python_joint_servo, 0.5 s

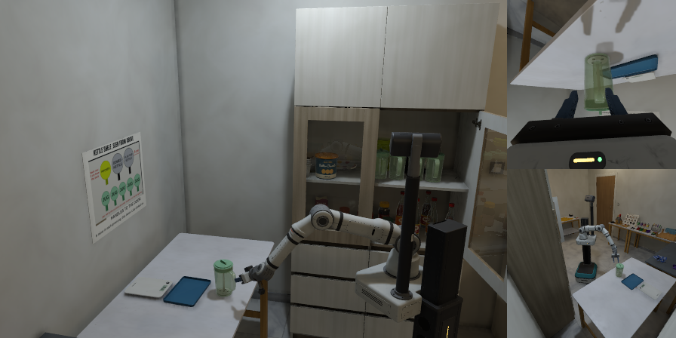R joints -60 68 75 -99 41 134, 561 587 139, 83 14 -54, -18 98 -2, 52. Torso joints 600. Base. Camera -1155 1450 1255, 85 -46 -27, -48 -88 -1
arm.servo_j([-1.054, 1.192, 1.306, -1.733, 0.722, 2.338])
arm.gripper.move(0.052)
torso.move(0.600)
base.move(0.000, 0.000, 0.000)

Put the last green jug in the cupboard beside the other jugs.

arm.servo_j([-1.069, 1.255, 1.217, -1.765, 0.737, 2.347])
